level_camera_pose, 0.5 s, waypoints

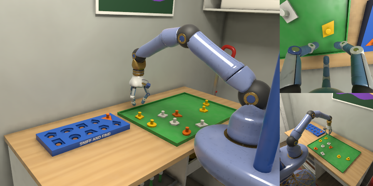R 6 469 1233, 0 100 1, -100 0 -8, 45, tips 0 -31 147, 27 16 146, -27 15 147. Base. Camera 553, 2 32 95, 100 -5 0
R502617558500600501400500492045t500500500i500500500m500500500 B500500500

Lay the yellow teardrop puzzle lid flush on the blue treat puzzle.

R546617579501600501407501462046m499500500
